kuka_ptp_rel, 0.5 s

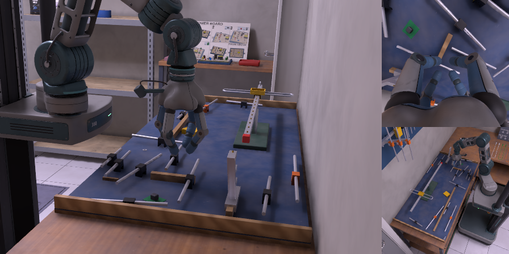R joints 55 -43 13 117 -1 50 -83, 486 -202 102, 0 1 -100, 32 95 1, 31, tips 0 -25 157, 25 0 157, 0 25 157, -26 0 157. Torso joints 581. Base. Camera 714 -1145 445, -20 93 -29, 97 22 3

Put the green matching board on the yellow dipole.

PTP_REL {A1 7.24, A2 7.43, A3 8.67, A4 -5.74, A5 0.21, A6 -3.17, A7 -12.01}
GRIP(31.9)
